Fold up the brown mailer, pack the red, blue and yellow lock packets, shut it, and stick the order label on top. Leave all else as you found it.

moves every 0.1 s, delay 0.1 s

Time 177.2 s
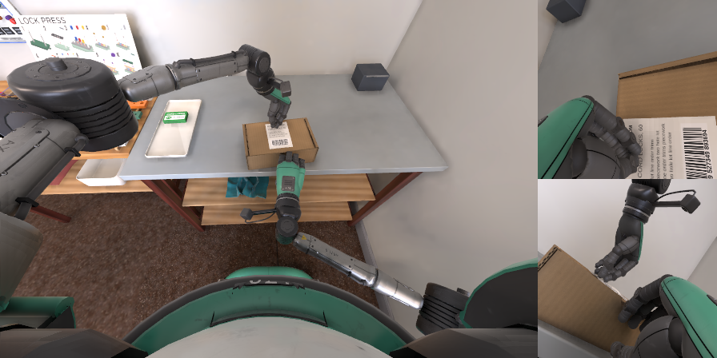C557 R511613336507561579506421561023t515528624i521565625m504566625r488566621l472568609e582597240 L506603372485598487425480437000t514461623i522451624m504451624r488449622l473447610e439537303 E500552

R500500500 L503505470e481494498
L504505468e482493498
L504505468e483494497
L504505469e486496497
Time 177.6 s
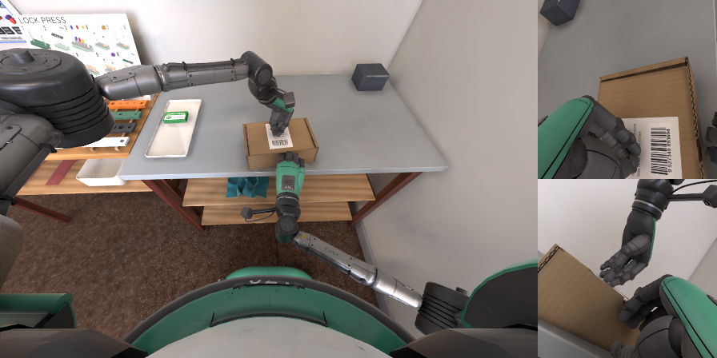C557 R511613336507562578506421561023t515528624i521565625m504566625r488566621l472568609e582597241 L507603361485598487425480437000t513461623i521452624m504451624r488449622l473447610e432534303 E500552

L503504470
L503501473
L502494481t501497500
L501487490
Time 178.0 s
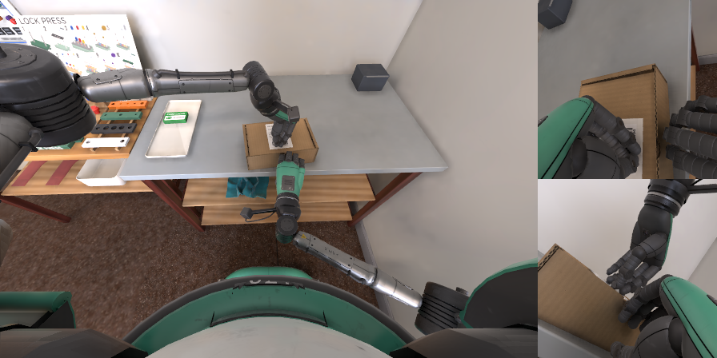C557 R511613336507562578506421561023t515528624i521565625m504566625r488566621l472568609e582597241 L509603350485598487425480437000t514460623i522449625m504451625r488449622l473447610e426532301 E500552

L500487497i500501500
hold
hold
Lt501497500
